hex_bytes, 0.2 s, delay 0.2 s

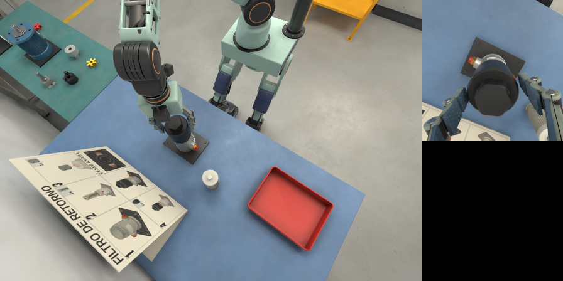R -153 558 261, 0 100 0, 100 0 10, 85. Camera 721, -7 93 35, 100 8 0

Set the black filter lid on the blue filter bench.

8008058038057FBD7361C
